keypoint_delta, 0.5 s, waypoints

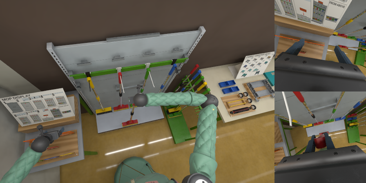R 72 973 386, -9 91 41, 97 -1 24, 30. L -500 1066 148, -12 86 49, 97 0 24, 102. Base. Camera 1355, 8 91 41, 100 -9 0

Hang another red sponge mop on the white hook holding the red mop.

R420499514503500501495500499 L500500500505499501497499499 B500500500
